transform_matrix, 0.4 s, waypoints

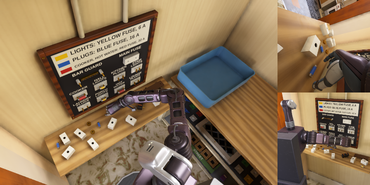R 524 -217 848, 50 -5 -86, 10 99 0, 45, tips 12 0 104, 13 78 105, 6 37 62, -8 34 55, -18 33 50. Base. Camera 95 136 1906, 31 -46 -83, -76 -65 8
matrix: -0.859 0.101 0.502 0.524 0.087 0.995 -0.050 -0.217 -0.504 0.000 -0.864 0.848; gripper: 0.045; thumb: 0.012 0.000 0.104; index: 0.013 0.078 0.105; middle: 0.006 0.037 0.062; ring: -0.008 0.034 0.055; little: -0.018 0.033 0.050
base: 0.000 0.000 0.000

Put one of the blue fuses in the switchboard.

matrix: -0.858 0.102 0.504 0.524 0.088 0.995 -0.052 -0.217 -0.506 -0.001 -0.862 0.844; thumb: 0.012 0.000 0.105; index: 0.013 0.079 0.106; little: -0.017 0.033 0.050
base: 0.000 0.000 -0.001
